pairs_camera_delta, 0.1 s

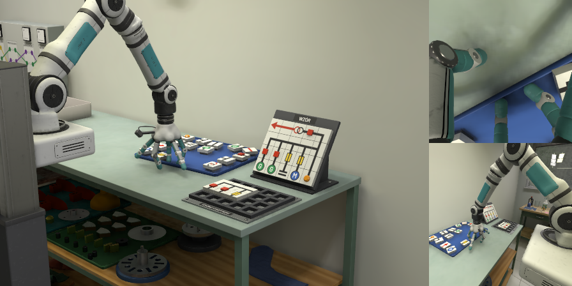R -170 71 2306, 1 96 28, 62 -22 75, 63, tips 0 -38 147, 113 -37 129, 22 33 147, -23 33 147, -112 -37 129. Base. Camera 1574, -1 -96 -27

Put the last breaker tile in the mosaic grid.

position x=-21 y=+8 z=-25 rotation rx=-0.2 ry=+0.0 rz=+0.2 grip=-2 index index_x=+0 index_y=+0 index_z=+0 middle middle_x=+1 middle_y=-1 middle_z=+0 ring ring_x=+0 ring_y=-2 ring_z=+0 little little_x=+0 little_y=+0 little_z=+0 | base forward=+0 left=+0 turn_left=+0.0
